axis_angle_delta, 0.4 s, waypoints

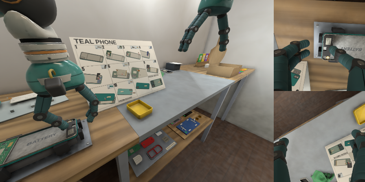R 510 -282 231, 0 0 -100, 0 100 0, 126, tips 0 -75 146, 12 74 147, -12 74 147. L 401 118 60, 2 -4 -100, -43 90 -4, 40, tips 0 29 145, 12 -28 147, -12 -28 147. Base. Camera 199 -12 228, 90 -12 -43, -13 -99 0

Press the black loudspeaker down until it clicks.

right position: 0.0 0.0 0.0
left position: 0.5 -1.1 -0.1; rotation: -0.83 -0.55 0.02 1.9; gripper: 4.0; thumb: 0.0 0.1 0.0; index: 0.0 0.0 0.0; middle: 0.0 0.0 0.0
base: 0.0 0.0 0.0
